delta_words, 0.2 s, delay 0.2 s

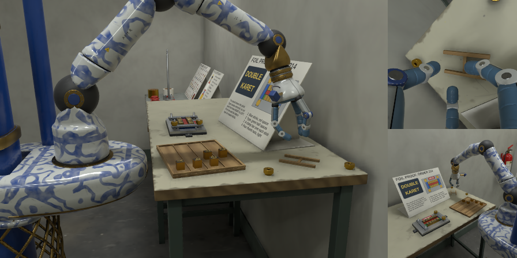R 279 267 925, 27 94 -22, -41 32 85, 39, tips 0 -27 147, 24 13 147, -23 14 147. Base. Camera 359, 0 26 96, 100 2 0

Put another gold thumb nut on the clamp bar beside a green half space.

R right 102 down 4 near 36 tipnear 9 ccw 19 tipleft 1 open 1i500500500m499500499 B500500500
